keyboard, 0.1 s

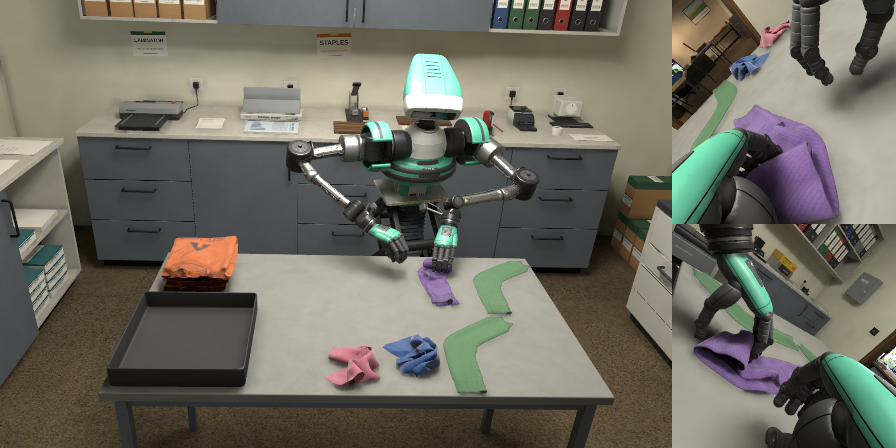R 244 958 1714, 33 93 -19, 80 -38 -47, 20, tips 15 29 124, 21 65 125, 4 65 125, -12 65 121, -28 68 110. L 389 993 1742, -4 99 -10, 31 11 94, 69, tips 15 -5 124, 21 -89 126, 4 -89 125, -13 -89 122, -27 -90 109. Base. Camera 1012, 1 44 90, 100 -3 0

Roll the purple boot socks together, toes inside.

L> w3 x1 B 2 0 0.0
